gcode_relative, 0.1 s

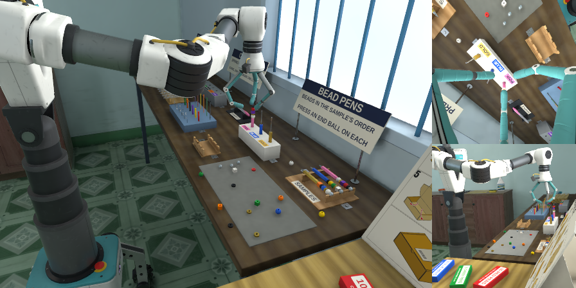R 652 30 125, 1 0 -100, -49 87 0, 43, tips 0 -28 168, 24 14 168, -24 14 167. Base. Camera 332 -882 506, 19 87 -46, 98 -22 0

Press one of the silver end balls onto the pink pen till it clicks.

G91 G1 X-9.5 Y-15.1 Z-16.1 A-0.1 B0.1 C-2.6 S43.3
